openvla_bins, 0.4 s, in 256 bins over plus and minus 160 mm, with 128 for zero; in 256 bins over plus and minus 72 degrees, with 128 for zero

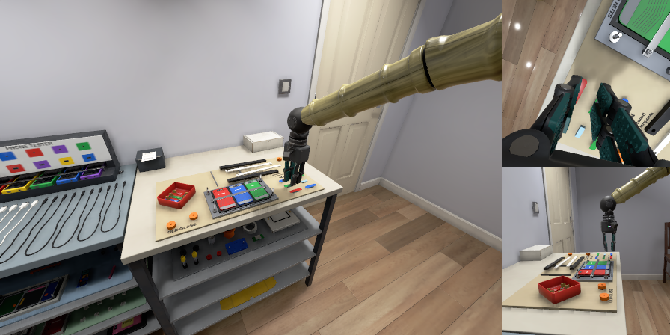R 164 43 731, 0 87 50, -56 -41 72, 24. Camera 475, 0 -87 -50

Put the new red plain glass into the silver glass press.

141 139 134 128 141 136 55
